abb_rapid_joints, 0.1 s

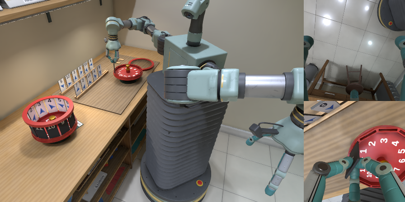R joints 87 99 -75 125 -126 121 -3, 282 -488 166, 4 -2 -100, -98 20 -4, 0, tips 0 -11 147, 6 4 145, -5 4 145. L joints 116 22 59 103 -72 -129 2, 164 587 339, 0 0 -100, 0 -100 0, 142, tips 0 82 147, 71 -41 147, -71 -41 147. Torso joints 320. Base. Camera 587 713 759, -36 -71 -61, -90 43 3
T_ROB_R: MoveAbsJ [87.2,99.0,-75.1,125.4,-126.0,120.9,-3.3], vmax, fine, tool0;
T_ROB_R: g_MoveTo 0.2;
T_ROB_R: Set_thumb [0.0,-10.6,146.8];
T_ROB_R: Set_index [6.1,3.5,145.5];
T_ROB_R: Set_middle [-5.5,3.7,145.0];
T_ROB_L: MoveAbsJ [115.5,22.1,59.4,102.6,-71.7,-129.3,2.0], vmax, fine, tool0;
T_ROB_L: g_MoveTo 142.1;
T_ROB_L: Set_thumb [0.0,82.0,146.6];
T_ROB_L: Set_index [71.1,-41.0,146.5];
T_ROB_L: Set_middle [-71.1,-41.0,146.5];
Set_torso [320.2];
Set_base [0.0,0.0,0.0];

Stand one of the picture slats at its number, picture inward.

T_ROB_R: MoveAbsJ [86.9,98.0,-74.8,127.8,-124.9,120.1,-10.3], vmax, fine, tool0;
T_ROB_R: g_MoveTo 4.9;
T_ROB_R: Set_thumb [0.0,7.4,136.7];
T_ROB_R: Set_index [-6.0,-10.4,135.3];
T_ROB_R: Set_middle [6.6,-10.2,134.0];
Set_base [0.2,0.0,0.0];
